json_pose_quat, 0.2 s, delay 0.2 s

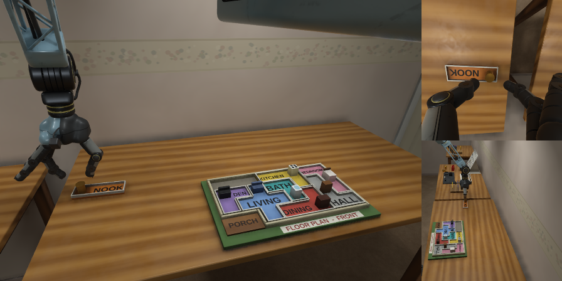R 650 506 86, 0 6 -100, 7 100 6, 51, tips 0 -39 176, 30 123 159, 0 36 178, -30 125 157. Camera -4 286 491, 85 -24 -47, -27 -96 1
{"arm": {"position": [0.650, 0.506, 0.086], "rotation": [0.000, 0.033, 0.999, 0.031], "gripper": 0.051, "thumb": [0.000, -0.039, 0.176], "index": [0.030, 0.123, 0.159], "middle": [0.000, 0.036, 0.178], "ring": [-0.030, 0.125, 0.157]}}

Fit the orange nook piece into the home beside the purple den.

{"arm": {"position": [0.652, 0.503, 0.060], "rotation": [0.001, 0.039, 0.999, 0.032], "gripper": 0.035, "thumb": [0.000, -0.028, 0.175], "index": [0.030, 0.125, 0.157], "middle": [0.000, 0.027, 0.178]}}
